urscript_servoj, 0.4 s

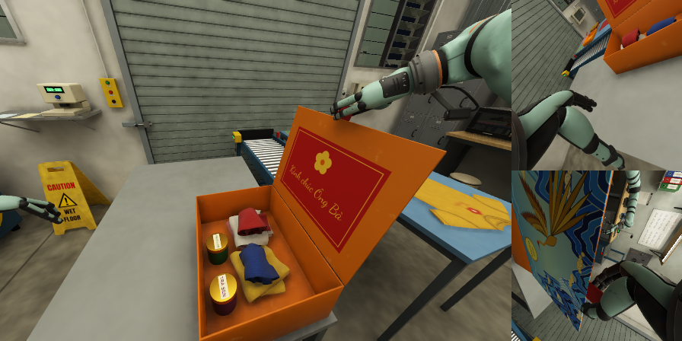R joints 106 88 -49 88 145 -77 -66, 587 -271 438, 84 9 -54, -16 98 -9, 29, tips 13 19 104, 18 60 105, 3 60 105. L joints 44 100 -16 100 132 -75 7, 520 393 212, 0 0 -100, -84 55 0, 81, tips 12 11 103, 18 -89 104, 3 -89 105. Torso joints 148. Base. Head -9 14. Camera 226 -14 504, 86 -15 -48, -15 -99 4
servoj([1.8427, 1.5378, -0.8639, 1.5377, 2.5297, -1.3375, -1.1553]) # right
rq_move(164) # right
set_thumb([0.013, 0.019, 0.104]) # right
set_index([0.018, 0.060, 0.105]) # right
set_middle([0.003, 0.060, 0.105]) # right
servoj([0.7762, 1.7508, -0.2752, 1.7475, 2.3099, -1.3152, 0.1234]) # left
rq_move(0) # left
set_thumb([0.012, 0.011, 0.103]) # left
set_index([0.018, -0.089, 0.104]) # left
set_middle([0.003, -0.089, 0.105]) # left
set_torso([0.148])
set_base([0.000, 0.000, 0.0000])
set_head([-0.1507, 0.2480])

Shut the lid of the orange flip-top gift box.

rq_move(206) # right
set_thumb([0.013, 0.024, 0.104]) # right
set_index([0.018, 0.053, 0.105]) # right
set_middle([0.003, 0.053, 0.105]) # right
set_thumb([0.012, 0.010, 0.103]) # left
